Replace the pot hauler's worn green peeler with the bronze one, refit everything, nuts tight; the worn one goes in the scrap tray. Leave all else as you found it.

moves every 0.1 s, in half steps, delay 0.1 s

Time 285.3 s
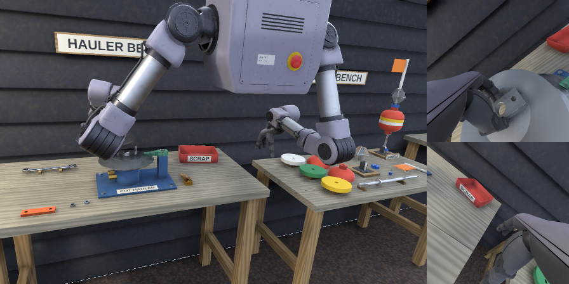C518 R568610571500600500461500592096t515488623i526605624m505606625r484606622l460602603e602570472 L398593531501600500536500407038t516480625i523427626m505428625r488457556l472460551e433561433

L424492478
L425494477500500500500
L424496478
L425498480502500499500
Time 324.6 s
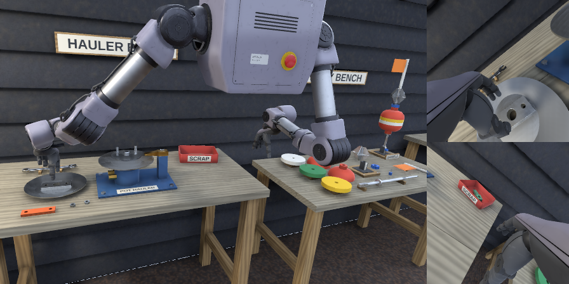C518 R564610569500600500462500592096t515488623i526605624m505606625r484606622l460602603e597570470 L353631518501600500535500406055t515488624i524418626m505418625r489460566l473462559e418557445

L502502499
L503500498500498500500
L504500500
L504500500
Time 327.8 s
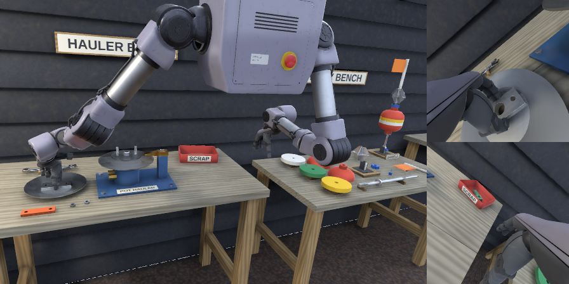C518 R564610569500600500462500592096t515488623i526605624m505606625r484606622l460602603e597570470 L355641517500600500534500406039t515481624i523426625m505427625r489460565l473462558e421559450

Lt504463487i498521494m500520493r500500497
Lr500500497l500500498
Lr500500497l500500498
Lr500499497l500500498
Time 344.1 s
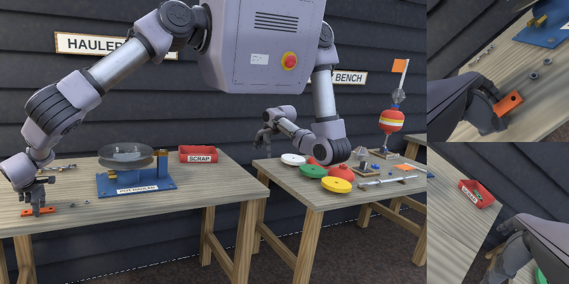C518 R564610569500600500462500592096t515488623i526605624m505606625r484606622l460602603e597570470 L362642472500600501535500406034t515479624i523429625m505429625r489460566l473462560e417540410

Lt500497500i500504500m500505500
Lt500497500i500504500m500505500
Lt500497500i500499500m500505500
Li500501500m500501500
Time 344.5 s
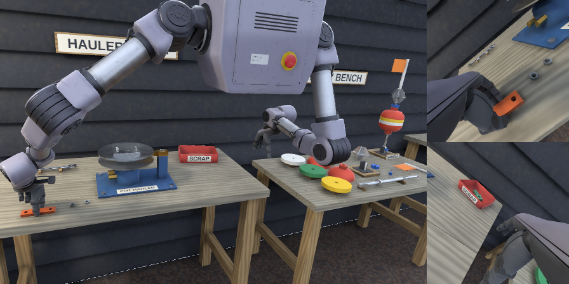C518 R564610569500600500462500592096t515488623i526605624m505606625r484606622l460602603e597570470 L362642472500600501535500406028t515476624i522433625m505434625r489460566l473462560e417540410

Lt500489498i500505499m500504498r500500498l500500498
Lt501482495i499509497m500507496r500500497
Lt501481495i499509498m500509496r500500497l500500497
Lt502481495i499510498m500510497r500500497
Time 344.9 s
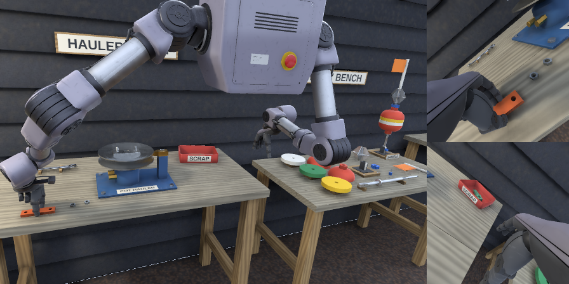C518 R564610569500600500462500592096t515488623i526605624m505606625r484606622l460602603e597570470 L362642472500600500535500406025t515474624i522434625m505434625r489460564l473462558e417540410

Lm500510497r500500497l500500498
Lr500500497l500500498
Lr500500497l500500498
hold
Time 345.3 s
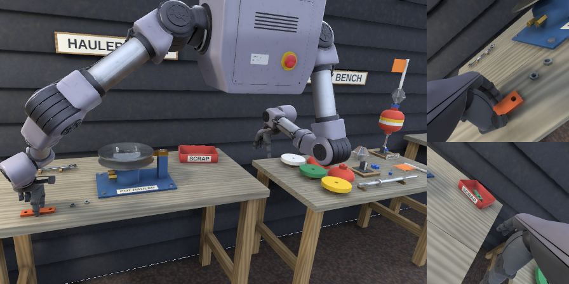C518 R564610569500600500462500592096t515488623i526605624m505606625r484606622l460602603e597570470 L362642472500600501535500406025t515474624i522434625m505435625r489460560l473462555e417540410

L502496499r500499497l500499498
L502488499
L500470500
L495452503r500499499l500499498
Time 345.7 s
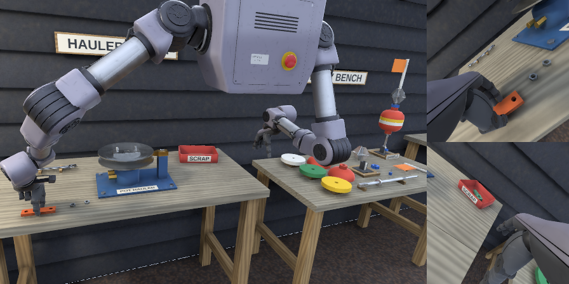C518 R564610569500600500462500592096t515488623i526605624m505606625r484606622l460602603e597570470 L363641472500600500535500406025t515474624i522434625m505435625r488459557l473461553e417539410

L489430516
L486416533
L480412554
L476416566
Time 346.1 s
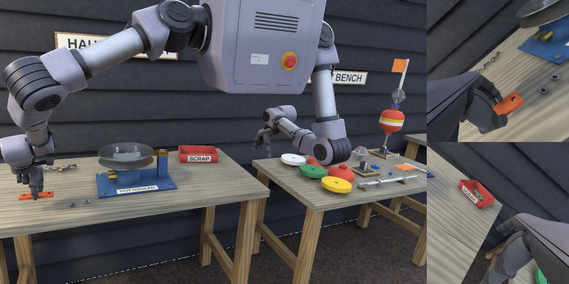C518 R564610569500600500462500592096t515488623i526605624m505606625r484606622l460602603e597570470 L360626476500600500534500406025t515474624i522434625m505435625r488458556l472461551e410526407

L475420571
L473418572
L478420576
L484426579
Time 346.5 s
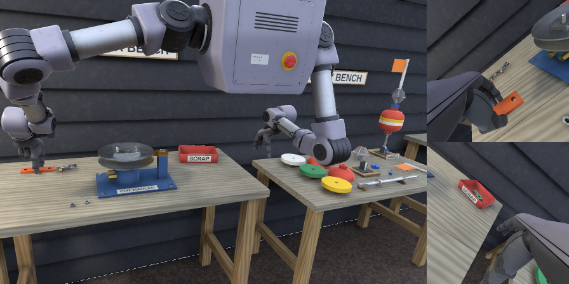C518 R564610569500600500462500592096t515488623i526605624m505606625r484606622l460602603e597570470 L355609490500600500535500406025t515474624i522434625m505435625r488458556l472461551e401514412

L498434585
L511440591
L528452594
L540464595
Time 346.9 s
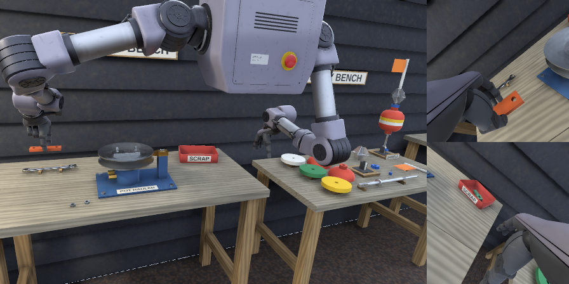C518 R564610569500600500462500592096t515488623i526605624m505606625r484606622l460602603e597570470 L355596508500600500535500406025t515474624i522434625m505435625r488458556l472461551e399516417

L553478589
L562486589
L572494585
L579498578
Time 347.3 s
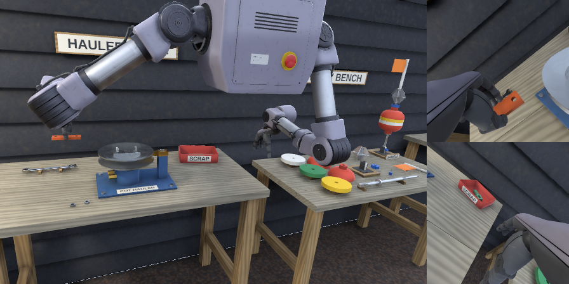C518 R564610569500600500462500592096t515488623i526605624m505606625r484606622l460602603e597570470 L367592527500600500535500406025t515474624i522434625m505435625r488458556l472461551e408541428

L586498566
L594500556
L600500540
L605500523
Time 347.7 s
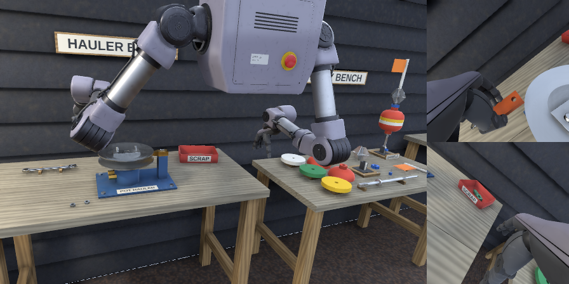C518 R564610569500600500462500592096t515488623i526605624m505606625r484606622l460602603e597570470 L385592540500600501535501406025t515474624i522434625m505435625r488458556l472461551e423560443

L608500501
L608500487
L602500481
L591506482
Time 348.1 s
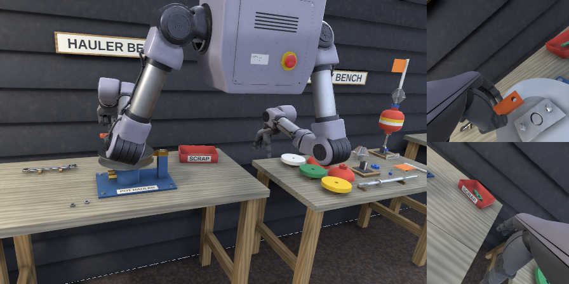C518 R564610569500600500462500592096t515488623i526605624m505606625r484606622l460602603e597570470 L407592540500600501535501406025t515474624i522434625m505435625r488458556l472461551e443571448

L563520488
L532530494
L506522498
L500510500
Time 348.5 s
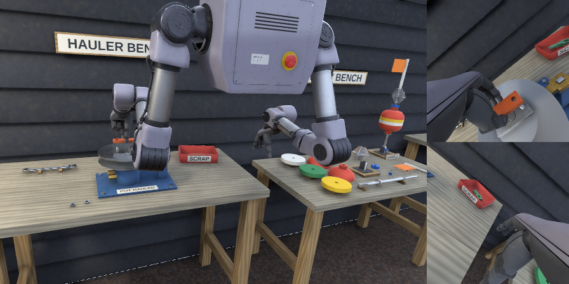C518 R564610569500600500462500592096t515488623i526605624m505606625r484606622l460602603e597570470 L418596538500600501535501406025t515474624i522434625m505435625r488458556l472461551e461576448

hold
hold
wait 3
L500500500
L498502501501500497500
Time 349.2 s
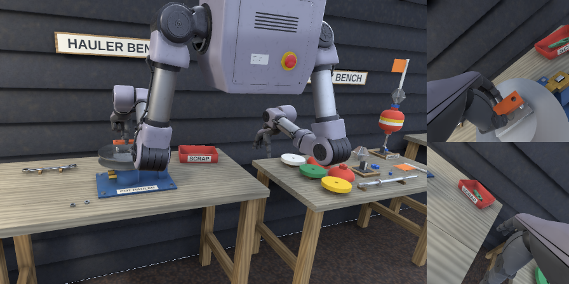C518 R564610569500600500462500592096t515488623i526605624m505606625r484606622l460602603e597570470 L418597538500600500535500406025t515474624i522434625m505435625r488458556l472461551e462576448

L498506501501500494500
L498508501t503480494r500499500l500499500
L500510500
L501508502
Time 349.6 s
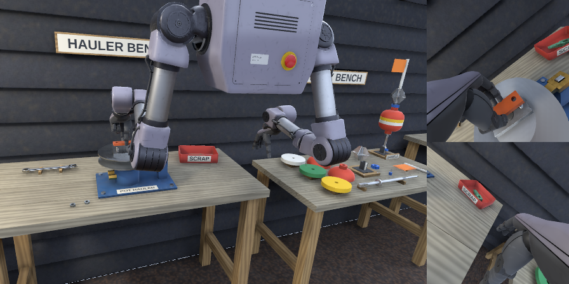C518 R564610569500600500462500592096t515488623i526605624m505606625r484606622l460602603e597570470 L418598538503600501535500406025t515474624i522434626m505435625r488457556l472460551e460576447

L500506500
L500506500
L500506500
L500506500
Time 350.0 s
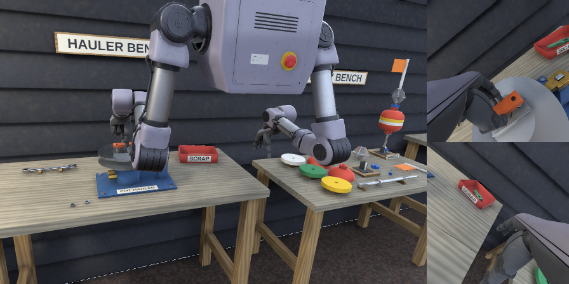C518 R564610569500600500462500592096t515488623i526605624m505606625r484606622l460602603e597570470 L418600538503600501535500406024t516474624i522434626m505435625r488457556l472460551e461576446

L500506500
L500506500
L500508500
L501510502
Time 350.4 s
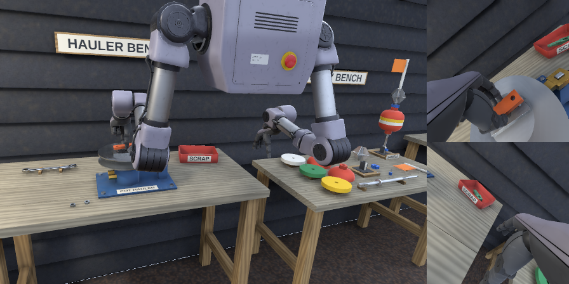C518 R564610569500600500462500592096t515488623i526605624m505606625r484606622l460602603e597570470 L418601538503600501535500406024t516474624i522434626m505435626r488457556l472460551e461576446

L501510502
L498508501
L498508501
L498508501
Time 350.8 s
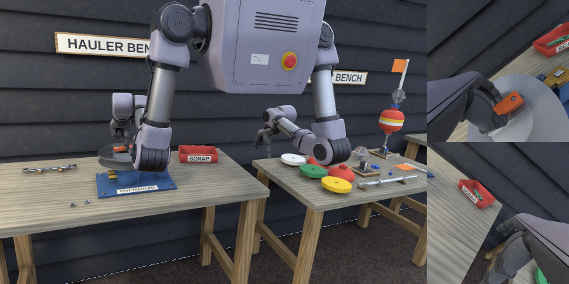C518 R564610569500600500462500592096t515488623i526605624m505606625r484606622l460602603e597570470 L418604538503600501535500406024t516474624i522434626m505435626r488457556l472460551e462576446

L499508503
L499506503
L499504503
L498502501
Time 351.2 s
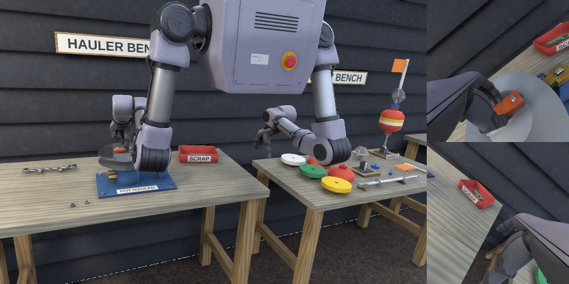C518 R564610568500600500462500592096t515488623i526605624m505606625r484606622l460602603e597570470 L418605538503600501535500406025t516474624i522434625m505435625r488457556l472460551e462576446

L498502501
hold
hold
L501502502t501485496i500507498m500507497
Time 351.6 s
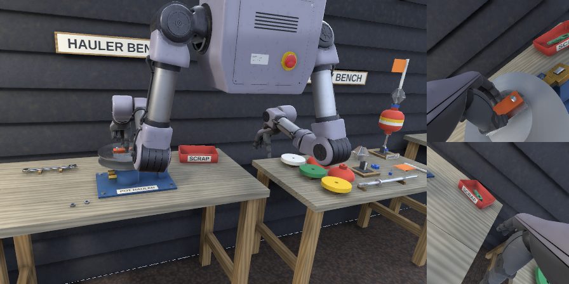C518 R564610569500600500462500592096t515488623i526605624m505606625r484606622l460602603e597570470 L418606538502600501535500406024t516475624i522434625m505435625r488457556l472460551e462576445

Lt500495499i500502499m500502499
Lt501500500i500499500m500499500
Lt501500500
Li500499500m500499500
Lt500500499i500499500m500499500
Lt500502500i500497500m500496500
Lt500506500i501492500m500490500r500501503l500501502
